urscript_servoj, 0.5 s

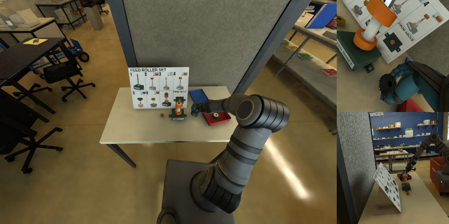R joints 25 32 25 114 49 3 -74, 526 24 858, 0 0 -100, 95 31 0, 44, tips 12 10 104, 20 67 105, 6 67 105. Torso joints 545. Base. Camera 14 166 1510, 61 6 -79, 10 -100 0
servoj([0.4404, 0.5607, 0.4302, 1.9925, 0.8632, 0.0541, -1.2993])
rq_move(115)
set_thumb([0.012, 0.010, 0.104])
set_index([0.020, 0.067, 0.105])
set_middle([0.006, 0.067, 0.105])
set_torso([0.545])
set_base([0.000, 0.000, 0.0000])

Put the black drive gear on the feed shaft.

servoj([-0.0369, 0.2316, -0.0912, 1.9361, 0.5962, 0.4219, -0.8348])
rq_move(161)
set_thumb([0.014, 0.031, 0.100])
set_index([0.019, 0.056, 0.104])
set_middle([0.005, 0.056, 0.103])
set_base([0.000, 0.000, 0.0001])
